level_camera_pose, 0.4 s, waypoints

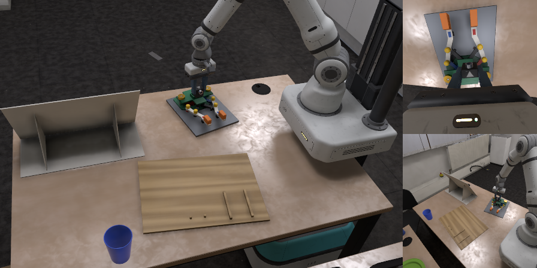R 52 966 1316, 0 100 -1, -86 0 -50, 35. Base. Camera 1076, 4 67 74, 100 -6 0
R513741579500600499414500450035 B500500500

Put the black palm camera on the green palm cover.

R511744589500600500414500450000
